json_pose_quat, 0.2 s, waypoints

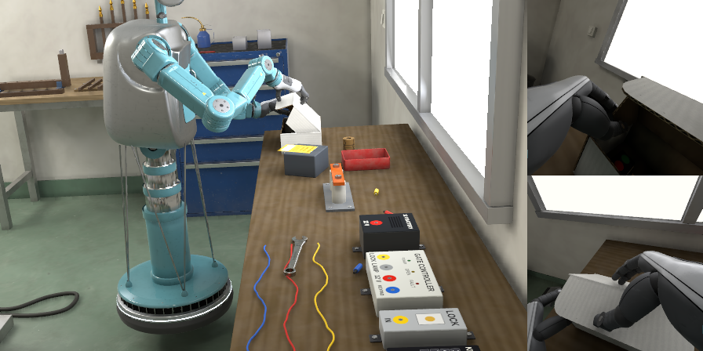R 515 18 171, -6 64 -76, 100 -2 -9, 69, tips 15 5 124, 21 88 125, 4 90 125. L 525 115 98, 89 -32 -32, -40 -89 -21, 10, tips 15 -33 124, 18 -60 126, 4 -56 124. Base. Camera 568 -2427 713, -7 94 -32, 100 5 -6
{"right": {"position": [0.515, 0.018, 0.171], "rotation": [0.269, -0.680, -0.648, -0.214], "gripper": 0.069, "thumb": [0.015, 0.005, 0.124], "index": [0.021, 0.088, 0.125], "middle": [0.004, 0.090, 0.125]}, "left": {"position": [0.525, 0.115, 0.098], "rotation": [0.038, 0.780, -0.229, 0.581], "gripper": 0.010, "thumb": [0.015, -0.033, 0.124], "index": [0.018, -0.060, 0.126], "middle": [0.004, -0.056, 0.124]}, "base": [0.000, 0.000, 0.000]}

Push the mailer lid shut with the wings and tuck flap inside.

{"right": {"position": [0.516, 0.018, 0.165], "rotation": [0.272, -0.680, -0.647, -0.213], "gripper": 0.068, "middle": [0.004, 0.089, 0.125]}, "left": {"position": [0.512, 0.118, 0.098], "rotation": [0.037, 0.780, -0.229, 0.581], "gripper": 0.027, "thumb": [0.015, -0.026, 0.124], "index": [0.021, -0.070, 0.125], "middle": [0.004, -0.066, 0.124]}}
